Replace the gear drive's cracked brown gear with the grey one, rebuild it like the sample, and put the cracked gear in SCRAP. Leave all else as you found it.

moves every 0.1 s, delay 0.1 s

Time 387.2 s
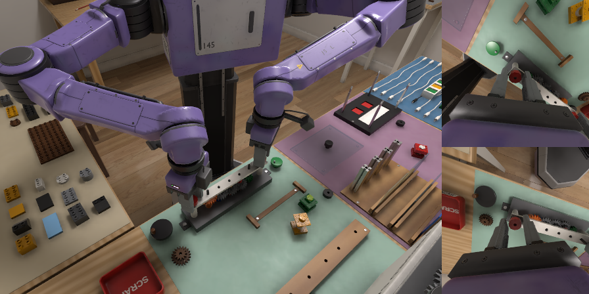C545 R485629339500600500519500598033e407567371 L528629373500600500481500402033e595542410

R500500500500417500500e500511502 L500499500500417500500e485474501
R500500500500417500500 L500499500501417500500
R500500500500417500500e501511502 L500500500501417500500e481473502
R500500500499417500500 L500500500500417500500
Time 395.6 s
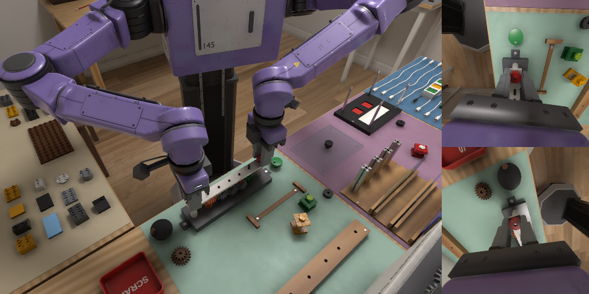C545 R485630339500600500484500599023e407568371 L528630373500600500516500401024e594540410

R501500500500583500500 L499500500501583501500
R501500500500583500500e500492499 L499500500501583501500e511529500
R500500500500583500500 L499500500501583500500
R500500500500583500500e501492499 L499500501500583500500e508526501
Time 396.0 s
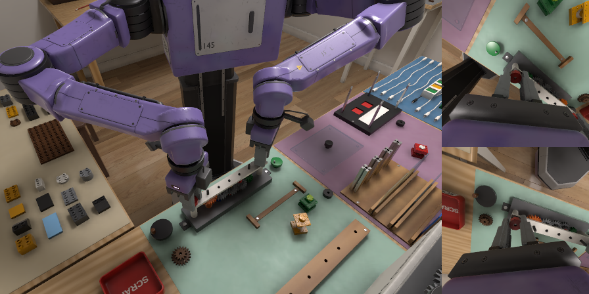C545 R485630339500600500559500581023e407565370 L528630372500600500441500419024e598548410

R500500500500583500500 L499500501500583500500
R500500500500583500500e501491499 L500500501500583500500e508526503
R500500500500583500500 L500500501500583500500
R500500500500579500500e502492499 L500500501500579500500e505525502
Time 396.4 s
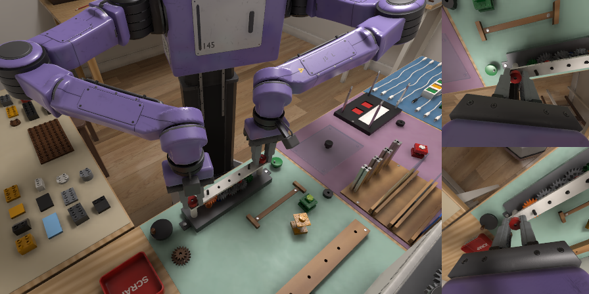C545 R485630339500600500600500504023e407562370 L528630372500600500400500495024e600556411

R500500500500558500500 L500500501500558500500
R500500500500534500500 L500500501500534500500
hold
hold
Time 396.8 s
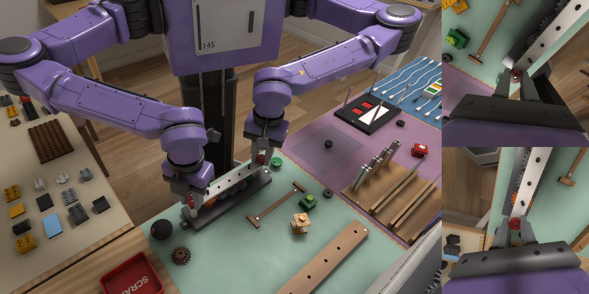C545 R485630339500600500590500456023e408561370 L527630372500600500410500544024e601560411

hold
hold
R500500500500477501510 L501500501500476500510
R500500500500452500500e500507500 L501500501501450500509e498485498
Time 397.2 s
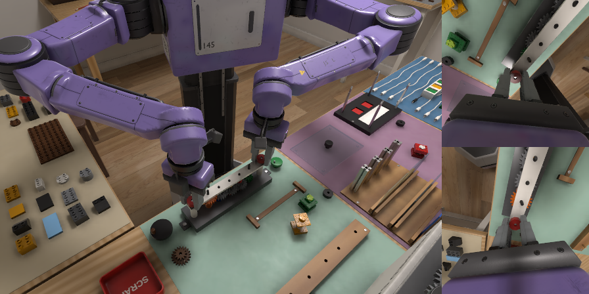C545 R485630339500600500594500465033e408561370 L528630372500600500406500535034e601560411

R500500500500430500500 L500499500500430500500e496479498
R500500500500422500500 L500500500500422500500e495479498
R500500500500419500500 L499500500500419500500
R500500500500426500467 L500500501500426500466e493478498
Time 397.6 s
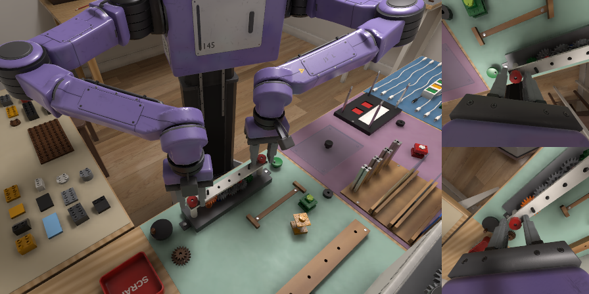C545 R485630339500600500594500535033e407564370 L528630372500600500406500465033e599553411

R501500500500467500500 L500499500500467500500
R500500501500515500500e500498500 L500499500500515500500e501506500
R500500501500553500500 L500499500500553500500
R500500501500572500500e500494499 L500499500500573500500e507524501
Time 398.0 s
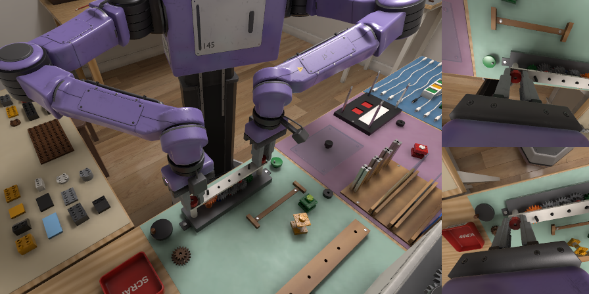C545 R485630339500600500589500545023e407564370 L528630372500600500411500455023e599552411

R500500501500580500500 L500499500500580500500
R500500501500579500500e501492499 L500499500500578500500e504525502
R500500500500559500500 L500499500500558500500
R500500500500536500500 L500499500500535500500
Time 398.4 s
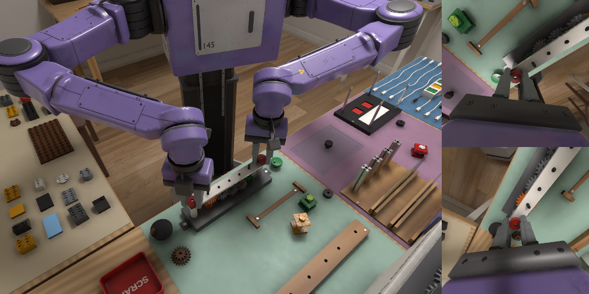C545 R485630340500600500595500468024e408561370 L528630372500600500405500532023e600559411

hold
R500500500
hold
L500500501500503500500
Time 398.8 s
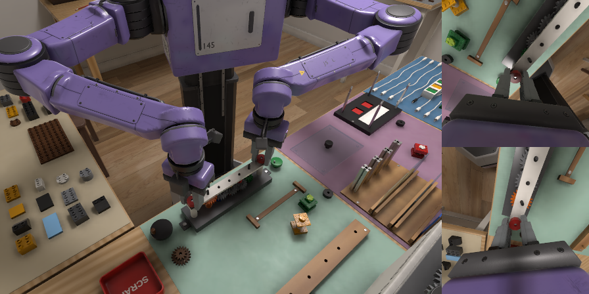C545 R485630339500600500590500456025e408561370 L527630372500600500410500543024e601560411

hold
R500500500500502500513 L500500501500502500514
hold
R500500500500501500500
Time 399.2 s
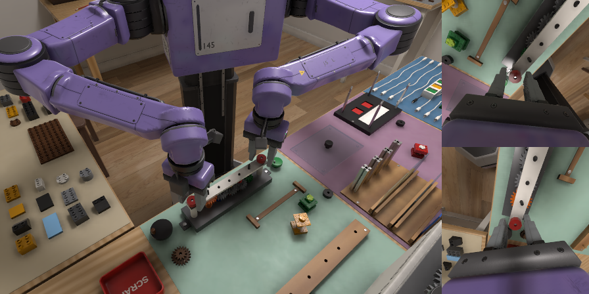C545 R485630339500600500589500455038e408561370 L527630373500600500410500545038e601560411

hold
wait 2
R500491500 L501490500
R500482500500497500530 L501481500500497500512
R496475498500482500500 L504475502500482500500
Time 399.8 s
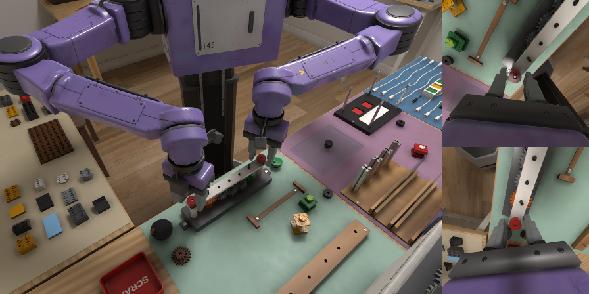C545 R485629339500600500589500455040e408560370 L528629372500600500411500545038e601559411

R492475496500465500483e492498504 L506476506500464500500e506476505
R487482494500446500500e490503506 L510483508500445500488e509475508
R484491493500434500500e489508507 L512490509500432500500e508473509
R482497491500427500500e489509508 L513497510501425500500e508473510
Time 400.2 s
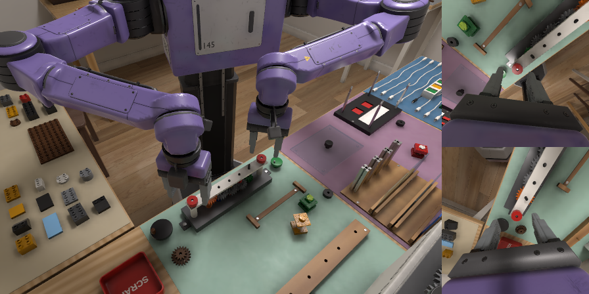C545 R482622338500600500600500492068e405559371 L530622374500600500400500507038e603551413

R481500491500424500500e489510508 L514499510501421500500e506472510
R481500490500423500500e490510508 L514500511501420500500e506473511
R481501491500423500530e490509508 L514500511500420500512e504472511
R481501491499422500500e491509507 L514500511500420500500e504473512
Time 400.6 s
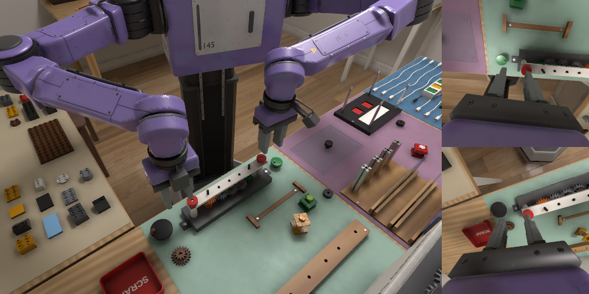C545 R476621335501600500574499567038e401563374 L534621377500600500428500430038e605543417

R481501491499422500489e491508507 L514501511500420500489e503473512
R481501491499422500500e491508507 L514501511501420500500e501475511
R482504491499424501521e493508507 L514505511501422500500e499476510
R483517492499431501500e494512506 L512521510501433500510e497487503
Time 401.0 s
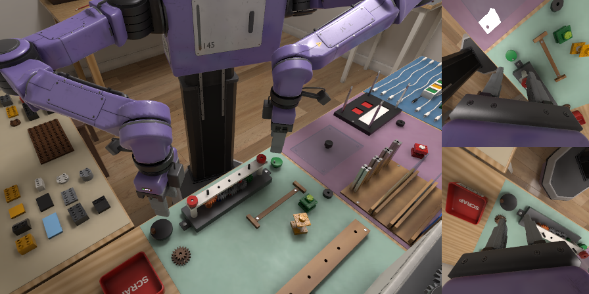C545 R471622332501600500500500600038e398565376 L538622381500600500507500400050e606534420

R486532493500441500500 L510538508500447500500e494500495
R491540495500459500500 L506545505500467500500e493513489
R495539497 L503542502
R498528499 L501530501500493500490
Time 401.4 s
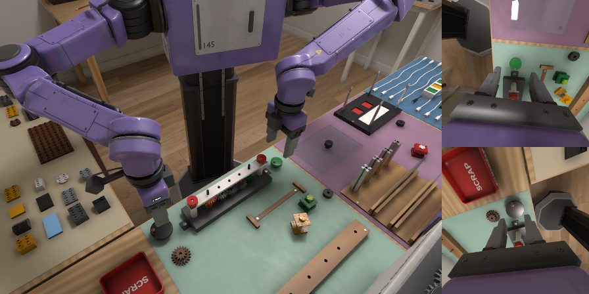C545 R466631330500600501443500582038e398570378 L541632383500600500558500419060e604536418

R500516500 L500518501
R500507501 L500508501
hold
hold
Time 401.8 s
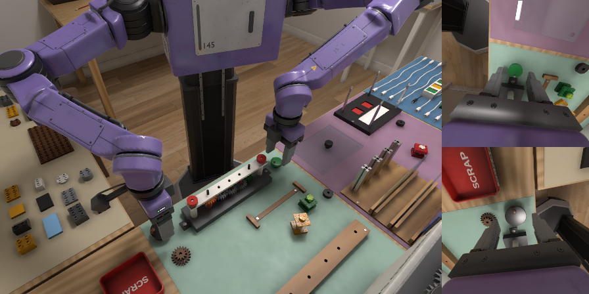C545 R466636330500600500439500579069e398571378 L541638383500600500562500421050e603538417

hold
R500500500
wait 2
R501508500 L500507500
R502517500 L500513500
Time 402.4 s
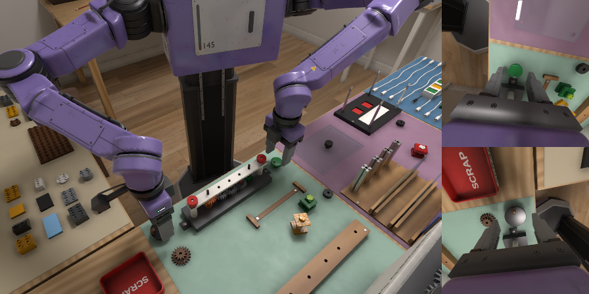C545 R466638330500600500439500579069e398571378 L541639383500600500561500421050e603538417

R502524500 L500518500
R501524500 L501518500
R500518500 L501514500
hold
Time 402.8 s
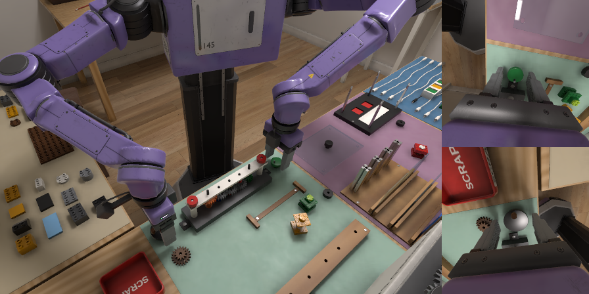C545 R466645330500600500439500579069e399573377 L541645383500600500561500421050e602541415

L500503500
hold
hold
R500500500500500500460 L500500500500501500460
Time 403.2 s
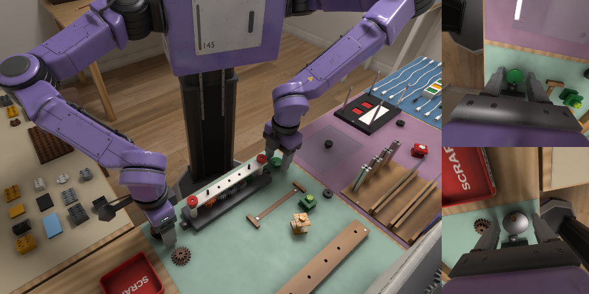C545 R466645330500600500439500579069e399574377 L541645383500600500561500421050e602541415

R500500500500500500460 L500500500500501500460
R500499500500500500460 L500500500500500500460
R500499500500500500490 L500500500500500500490
R500499500500500500490 L500500500500500500490
R500500500500500500490 L500500500500500500490
Le501503500
hold
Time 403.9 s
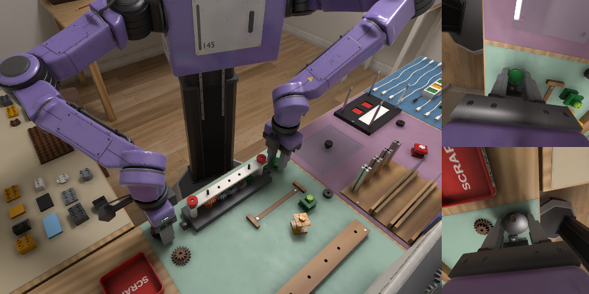C545 R466645330500600500439500579050e399574377 L541645383500600500561500421032e602541415

hold
hold
hold
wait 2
R500490500 L500490500
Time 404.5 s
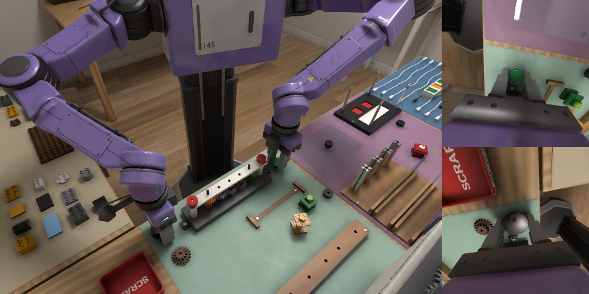C545 R466645330500600500439500579050e399574377 L541645383500600500561500421032e602542415

R500479500 L500480500
R500470500e496491501 L500470500
R500466501e496490501 L500465501
R500464501e498492500 L500464501
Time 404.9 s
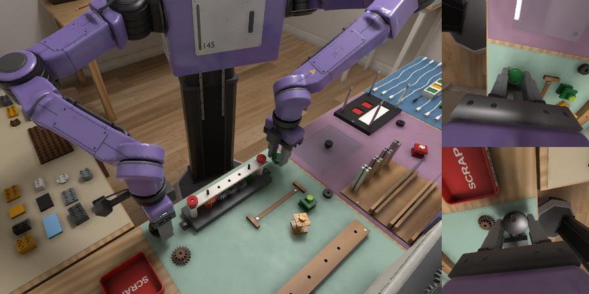C545 R466638330500600500439500579050e398571378 L541638383500600500561500421032e603537417

R500463500 L500463501
R500463500 L500464500e505483512
R502464501 L499464499e503484511
R510467506 L492468494e496487504
